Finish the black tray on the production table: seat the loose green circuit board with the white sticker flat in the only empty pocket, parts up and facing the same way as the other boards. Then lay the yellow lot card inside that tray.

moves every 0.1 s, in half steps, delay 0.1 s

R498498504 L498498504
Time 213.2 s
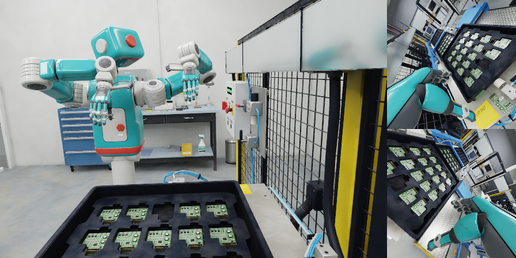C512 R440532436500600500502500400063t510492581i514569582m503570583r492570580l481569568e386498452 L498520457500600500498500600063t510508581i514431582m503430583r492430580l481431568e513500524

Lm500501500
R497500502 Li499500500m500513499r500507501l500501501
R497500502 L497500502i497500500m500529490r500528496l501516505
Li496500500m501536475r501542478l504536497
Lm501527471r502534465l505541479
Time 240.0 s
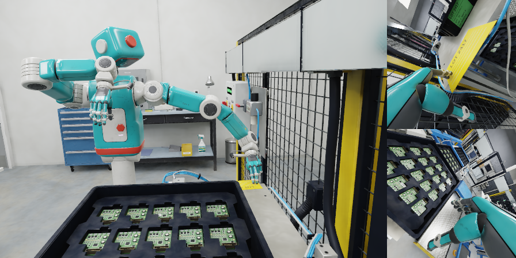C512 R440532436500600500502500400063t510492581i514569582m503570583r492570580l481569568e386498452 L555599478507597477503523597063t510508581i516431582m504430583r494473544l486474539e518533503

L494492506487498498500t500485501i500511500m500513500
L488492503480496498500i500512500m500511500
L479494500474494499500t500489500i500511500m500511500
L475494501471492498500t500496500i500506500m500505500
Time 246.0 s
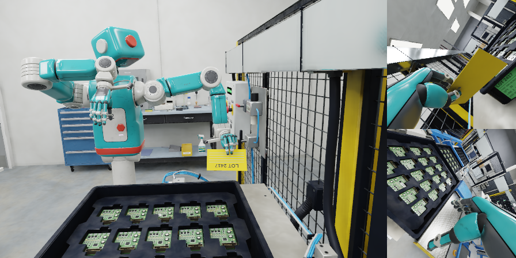C512 R440532436500600500502500400063t510492581i514569582m503570583r492570580l481569568e386498452 L530566457511569429494572569000t509474581i516467582m503465582r493472537l486472534e518507511

L462492411503508501500
L465494412502508499500
L465496412502510499500
L465496412502510499500
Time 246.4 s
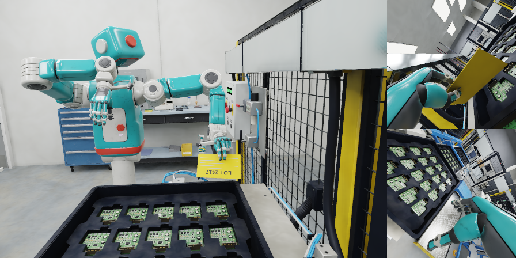C512 R441532436500600500502500400063t510492581i514569582m503570583r492570580l481569568e386498452 L522565438506571430499570571000t510474581i516467582m503465582r493472537l486472534e519511508

L462498411503510501500
L462498411503510501500
L465500412502510499500
L468504412502508499500
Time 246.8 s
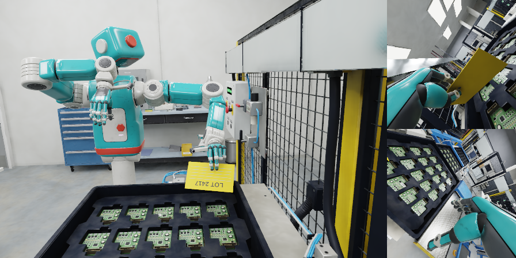C512 R440532436500600500502500400063t510492581i514569582m503570583r492570580l481569568e386498452 L514565418501573431504569573000t510474581i516467582m503465582r493472537l486472534e520522501

L469518414
L472530419500502500500
L477540437i497508497m500504499
L484544461
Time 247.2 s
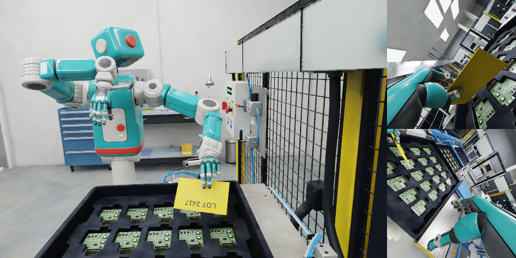C512 R440532436500600500502500400063t510492581i514569582m503570583r492570580l481569568e386498452 L508570399498573432506568573000t510474581i516467582m503465582r493472537l486472534e514536487

L490540483
L495530499
L496516505
L496504505
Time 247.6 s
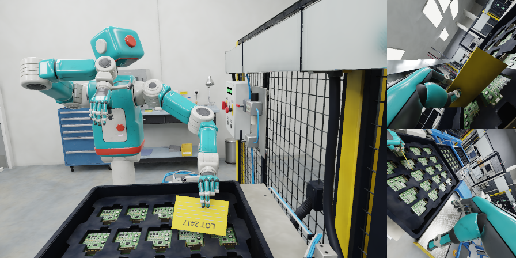C512 R440532436500600500502500400063t510492581i514569582m503570583r492570580l481569568e386498452 L507578395499573432506568573000t509474581i514466583m503465582r493472537l486472534e508542480

hold
hold
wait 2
L495498507
L493496508
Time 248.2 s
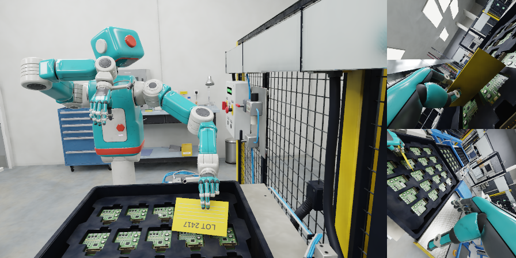C512 R440532436500600500502500400063t510492581i514569582m503570583r492570580l481569568e386498452 L507579395499573432506568573000t509474581i514466583m503465582r493472537l486472534e507542479

hold
hold
L496504505502500499500t501492497i499507496
L494512506503498498500t500497499i500503499m500501499
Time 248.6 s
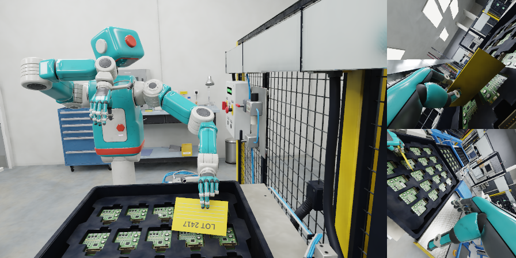C512 R441532436500600500502500400063t510492581i514569582m503570583r492570580l481569568e386498452 L507579395499573432506568573000t509474581i514466583m503465582r493472537l486472534e508542480

L494516510508498498500t500501500i500499500m500499500
L496518514513500499500t501502500i500497500m500496500
L497516515516500500500t501504500i499495500m500495500
L496516514518500499500
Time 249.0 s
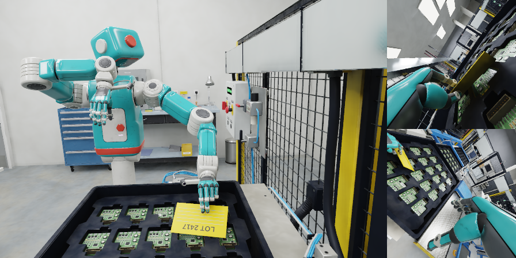C512 R440532436500600500502500400063t510492581i514569582m503570583r492570580l481569568e386498452 L507583396500577436507564577002t509476582i514465583m503464582r493472537l486472534e507543480

L495512512517500497500e499494494
L494508510515500498500i501496500m500498500r500500501l500500501
L495504507512500500500r500501504l501502502
L494502506509500499500m501498500r500501503l501502503
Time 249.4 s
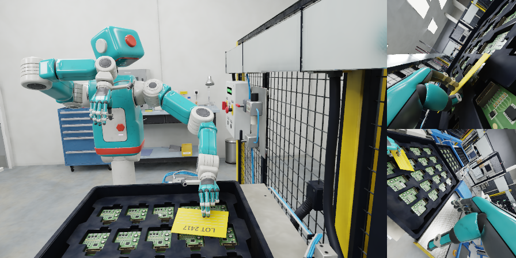C512 R440532436500600500502500400063t510492581i514569582m503570583r492570580l481569568e386498452 L508586398501584446507554584009t510479581i514461583m503460582r493472537l485472534e507542480

Lt500501500i501499500r500501504l500501503
hold
L494496506r500500503l500500502
Lr500500501
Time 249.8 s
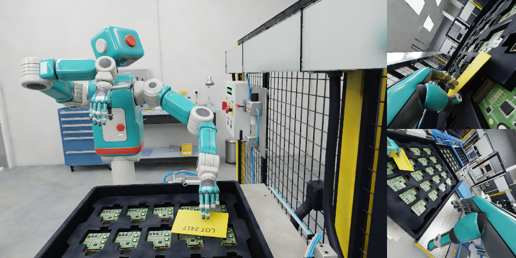C512 R440532436500600500502500400063t510492581i514569582m503570583r492570580l481569568e386498452 L508587399501586450508550586012t510480581i515458583m504458582r493473541l485474537e507542479

Lt500500501r500500501
Lr500500501
Ll500500501
L490496506503502501500t500514500i500487500m500487501e496508500
L491494508504502500500t501529498i500476500m500476500e493520508
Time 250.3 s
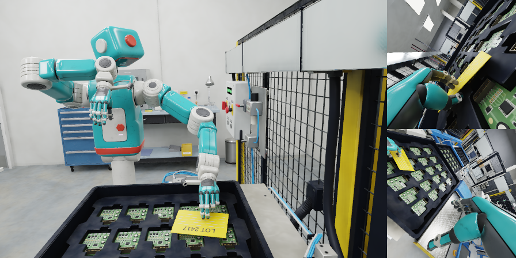C512 R440532436500600500502500400063t510492581i514569582m503570583r492570580l481569568e386498452 L508587399501586450507550586012t510480582i515458583m504458582r493473543l486474539e507543479

L497494515506500499500t501527499m500479500e494524517
L500496523506498499500t501527497
L499498526504498500500t500526495
L498498529t500525494
